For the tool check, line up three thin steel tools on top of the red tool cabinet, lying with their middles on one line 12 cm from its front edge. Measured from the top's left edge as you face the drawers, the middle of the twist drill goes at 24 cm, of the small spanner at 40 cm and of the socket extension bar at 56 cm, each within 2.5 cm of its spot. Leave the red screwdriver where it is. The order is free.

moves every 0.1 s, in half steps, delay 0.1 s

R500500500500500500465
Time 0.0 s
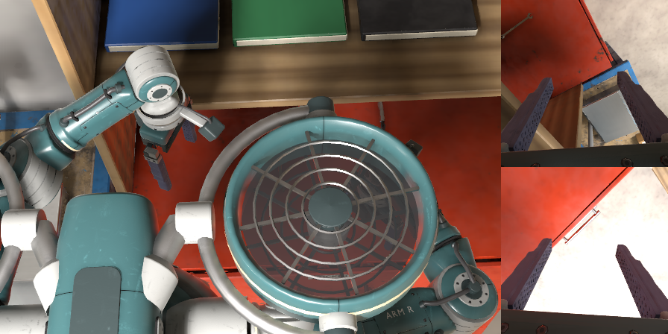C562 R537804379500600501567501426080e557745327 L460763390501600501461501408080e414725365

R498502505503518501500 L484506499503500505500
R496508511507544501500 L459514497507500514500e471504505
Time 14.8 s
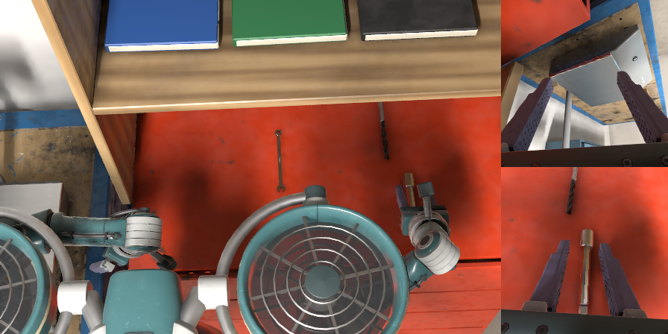C562 R561838420497560580600500504036e522830350 L415837385453585525460505408080e388784365

R469500598491502500500
R469502594491502500500
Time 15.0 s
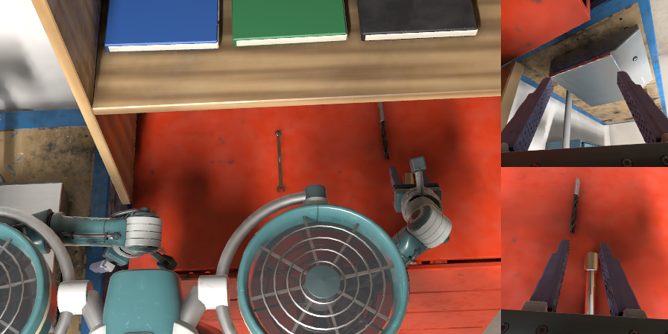C562 R558837430497563577600500503036e522825354 L415837385453585525460505409080e388784365

R474500581493502499500
R480500562
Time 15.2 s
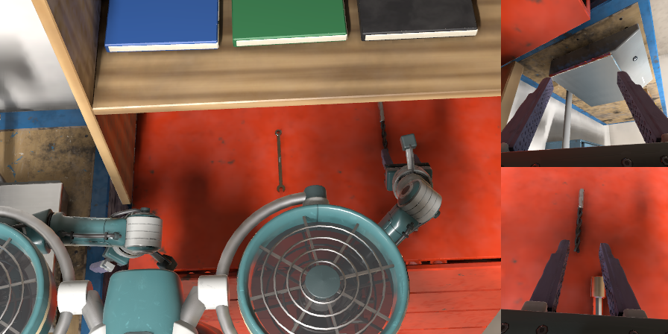C562 R556838437497566575600501503036e521822357 L415837385453585525460505409080e388784365

R488502536
hold
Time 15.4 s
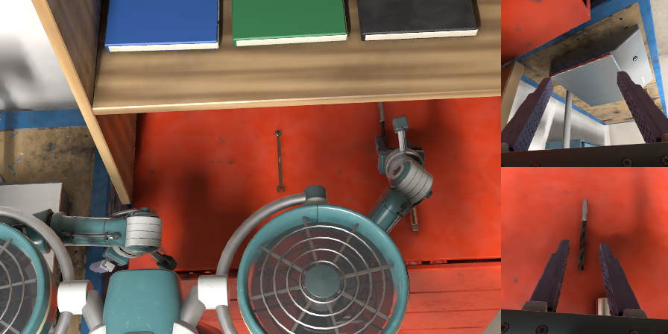C562 R553838445498567574600500502036e521817360 L415837385453585525460505409080e388784365

R499500503500500500500
R500500500
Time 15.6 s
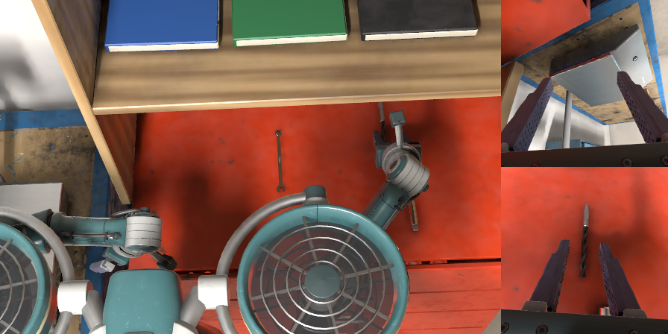C562 R553838445498567574600500502036e521816360 L415837385453585525460505408080e388784365

hold
hold
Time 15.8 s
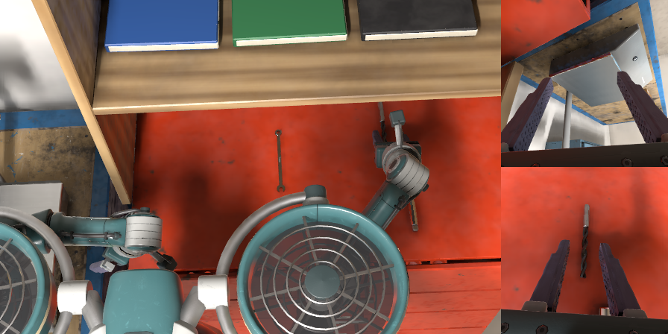C562 R553838446498567574600500502036e521816360 L415837385453585525460505408080e388784365

R500526513
R502548528500498500500
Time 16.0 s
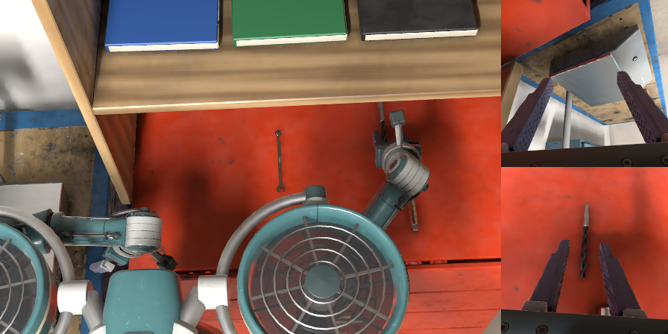C562 R553839446498567574600500502036e521816360 L415837385453585525460505408080e388784365

R503558534
R504552531500500500485
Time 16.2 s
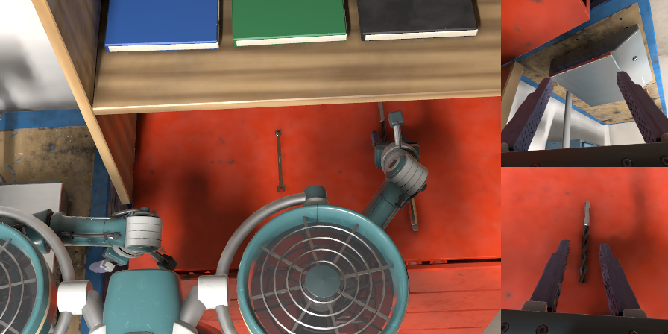C562 R553845450497567574600500503036e523814361 L415837385453585525460505408080e388784365

R500536520
R499520507
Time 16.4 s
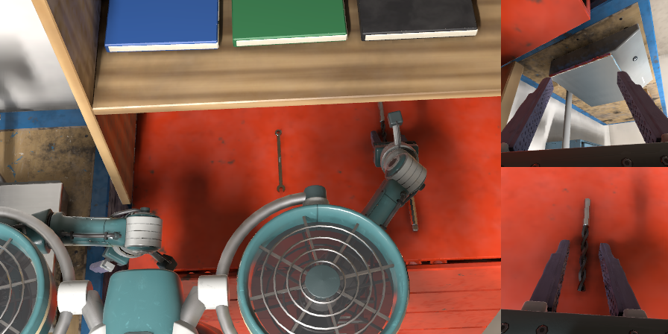C562 R553849452497567574600500503033e524811361 L415837385453585525460505408080e388784365

hold
hold
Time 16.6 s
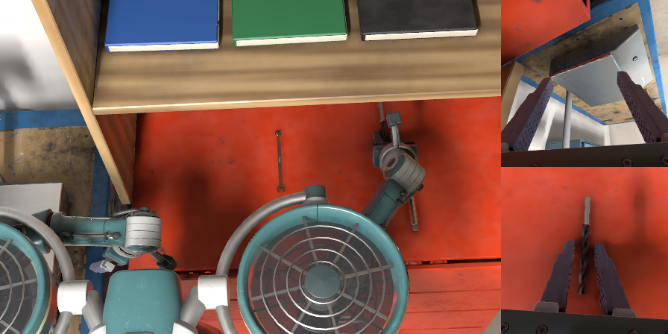C562 R553850452498567574600500503021e524812361 L415837385453585525460505408080e388784365

hold
R500500500500500500479
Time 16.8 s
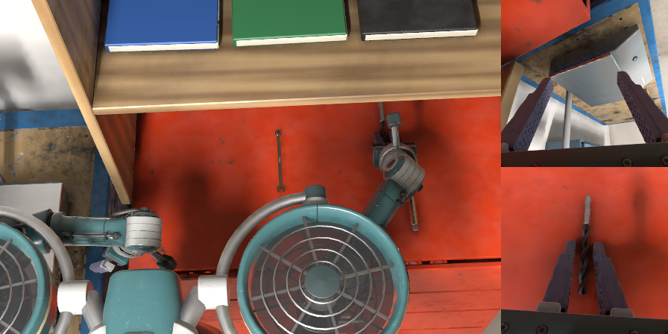C562 R553850452498567574600500503021e524812361 L415837385453585525460505408080e388784365

hold
hold
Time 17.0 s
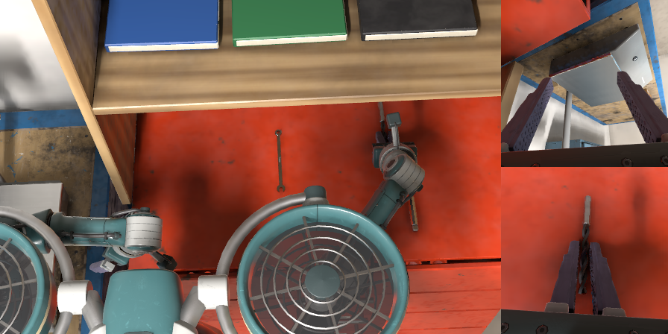C562 R553850452498567574600500503009e524812361 L415837385453585525460505408080e388784365

hold
R499490498
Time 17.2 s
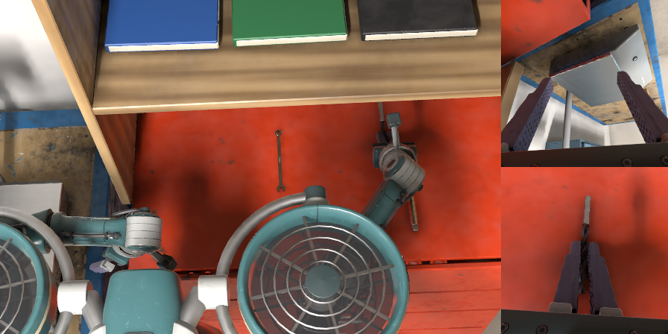C562 R553850452498567574600500503009e524812361 L415837385453585525460505408080e388784365

R496472497
R494454496
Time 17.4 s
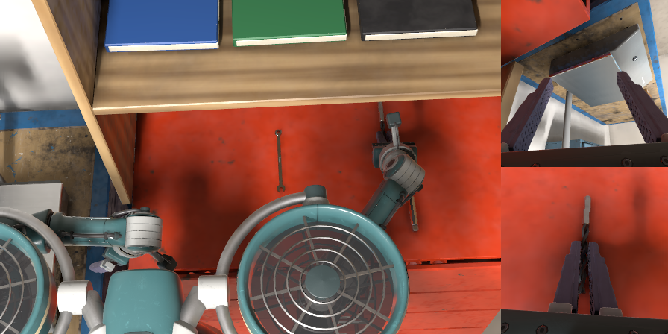C562 R553848452498567574600500503009e523812361 L415837385453585525460505408080e388784365

R491442495
R493450494
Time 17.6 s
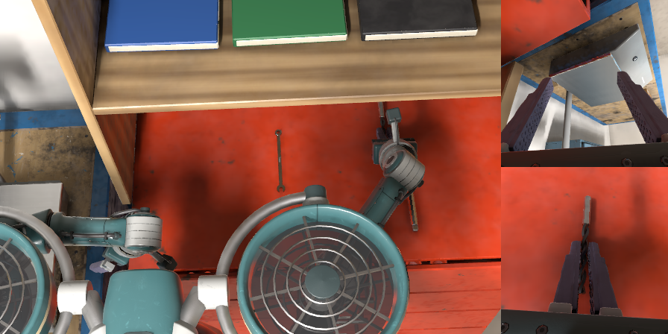C562 R552843451498567574600500503009e522812362 L415837385453585525460505408080e388784365

R496470497
hold
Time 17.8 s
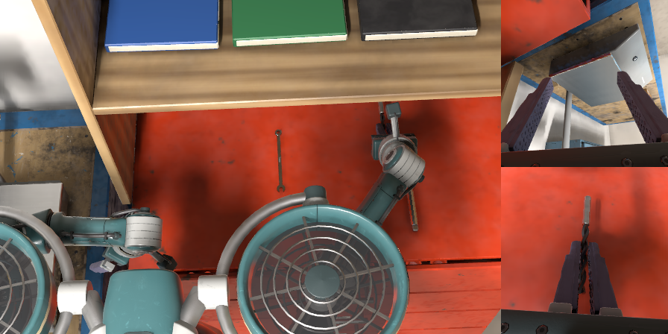C562 R552839451498567574600500503009e522812362 L415837385453585525460505408080e388784365

hold
hold
R475500485502496499500
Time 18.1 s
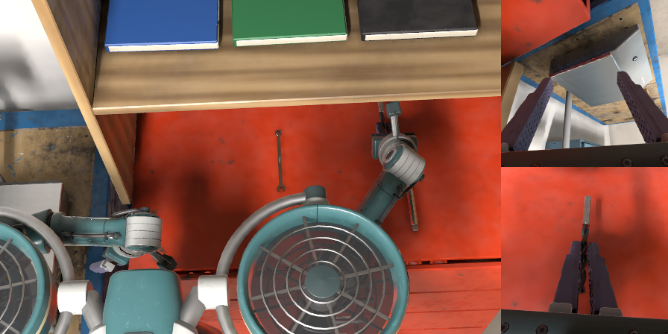C562 R552839451498567574600500503009e522811362 L415837385453585525460505408080e388784365

R447500467502490499500e467560482
R418502448500484500500
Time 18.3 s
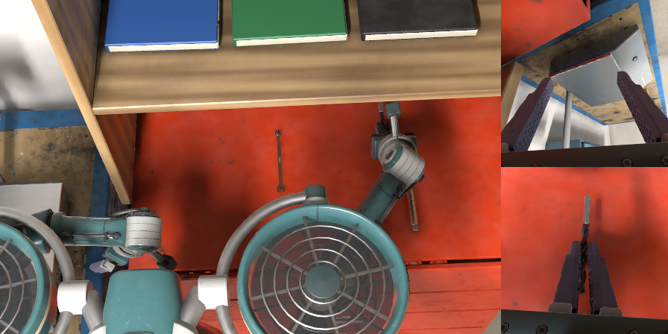C562 R549839449497567574600500505009e518817361 L416837386453585525460505408080e388784365

R405502438498478501500
R395502432498472501500
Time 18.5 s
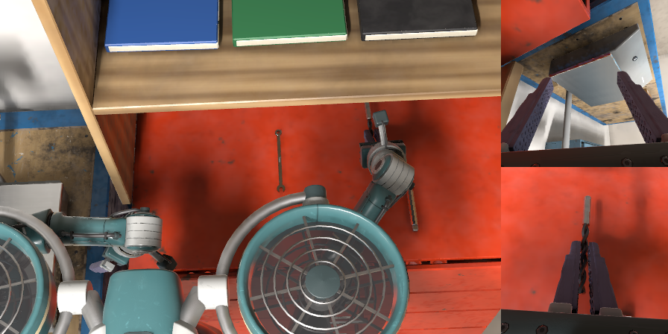C562 R541839444493567574599499510009e514824358 L415837385453585525460505408080e388784365

R393502431498468501500
R393500431499466503500
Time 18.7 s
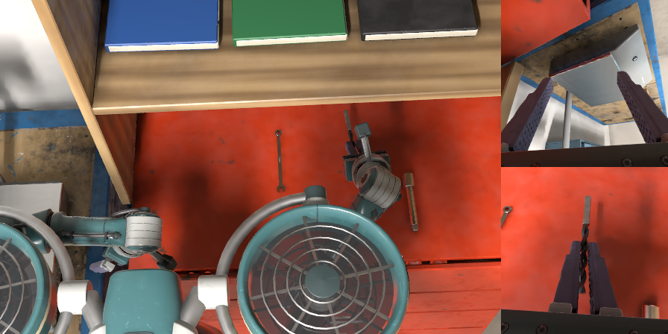C562 R530839437486567573598499519009e509829355 L415837385453585525460505408080e388784365

R391500432499466503500
R393502431500468500500e461534468
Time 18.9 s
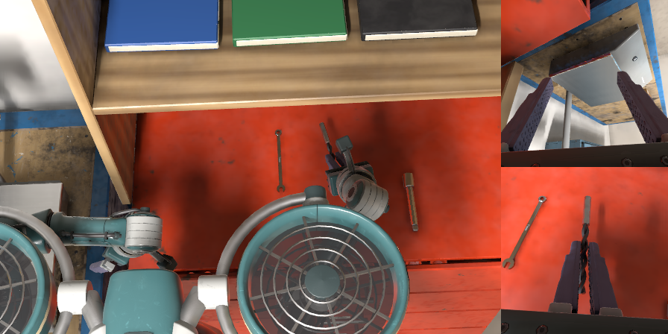C562 R520839430478567571595500530009e504833352 L415837385453585525460505408080e388784365

R393502431500470500500e460532466
R393502431498474501500e454528464
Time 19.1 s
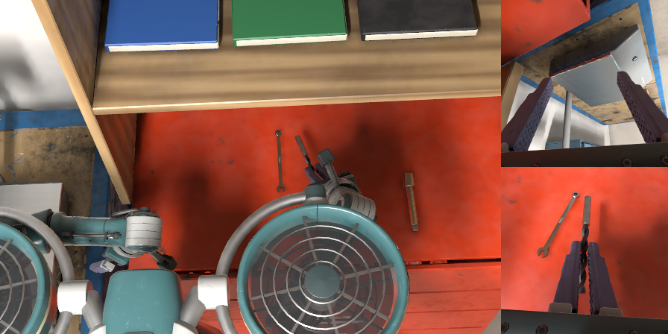C562 R510839423471567569592499540009e500837348 L415837385453585525460505408080e388784365

R395504432499480503500e458528458
R410522440498488501500e466534441
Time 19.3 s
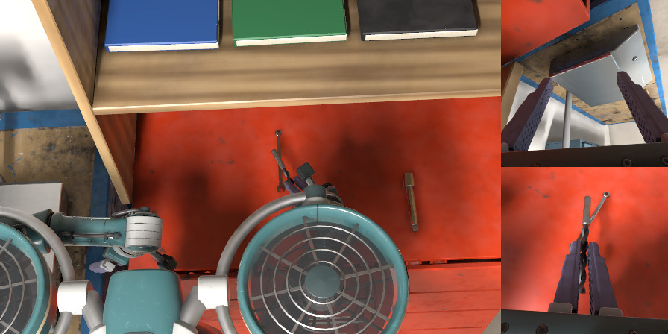C562 R499839416466567566588499547009e496839344 L415837385453585525460505408080e388784365

R425542449e478538429
R449550466e492534431
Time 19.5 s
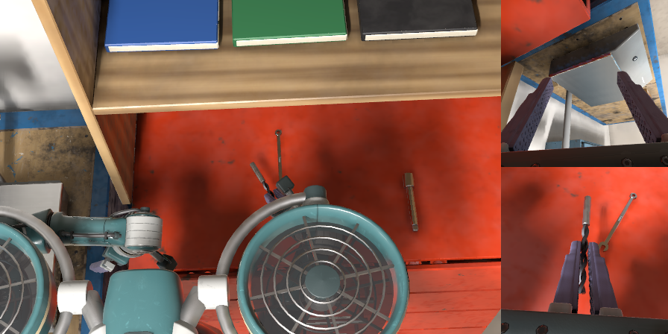C562 R493840411464567565587499549009e494841341 L415837385453585525460505408080e388784365

R474548481e499524445
R490534493501498502500
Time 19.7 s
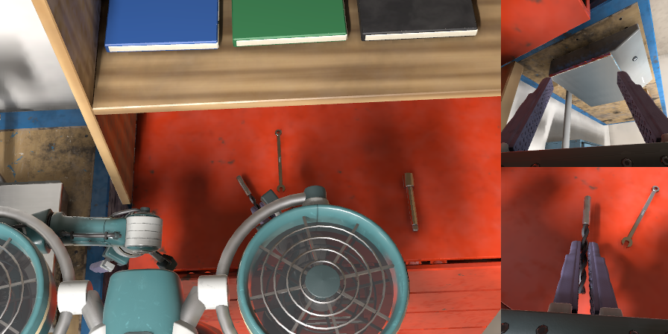C562 R486847407463567564587499550009e493846331 L415837385453585525460505408080e388784365

R497520499501498502522
hold
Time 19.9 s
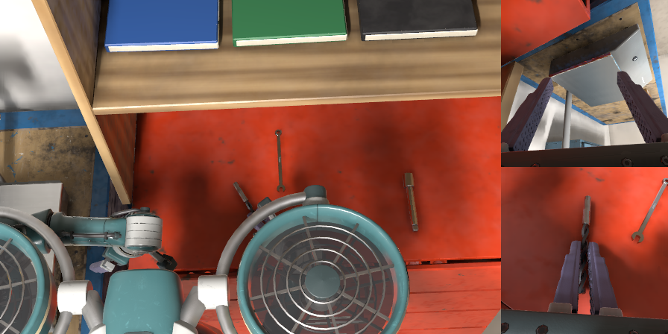C562 R486850407463567564586500550009e493847329 L415837385453585525460505408080e388784365

hold
hold
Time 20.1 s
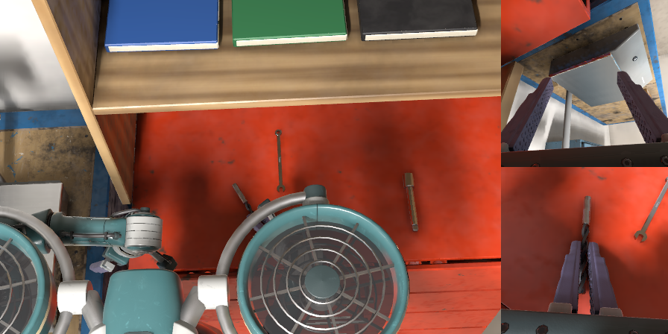C562 R486850407462567564586500551014e493847329 L415837385453585525460505408080e388784365

R500500500
hold
